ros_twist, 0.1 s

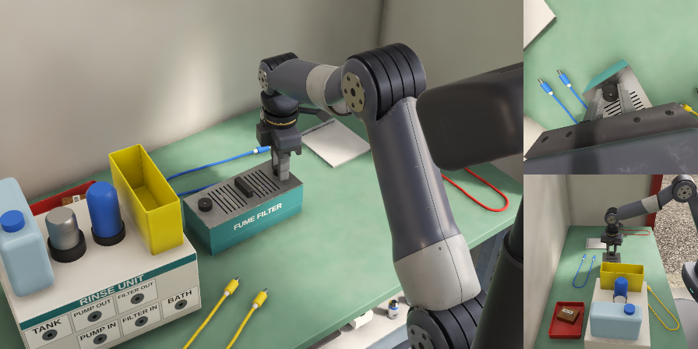R 577 -140 96, 0 0 -100, -92 39 0, 27. Base. Camera -229 624 1037, 57 -50 -65, -67 -75 0

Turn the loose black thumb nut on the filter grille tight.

twist: {linear: {x: 0.000, y: 0.000, z: 0.000}, angular: {x: 0.00, y: 0.00, z: -1.56}}
gripper: {position: 0.000}
cmd_vel: {linear: {x: 0.000, y: 0.000}, angular: {z: 0.00}}
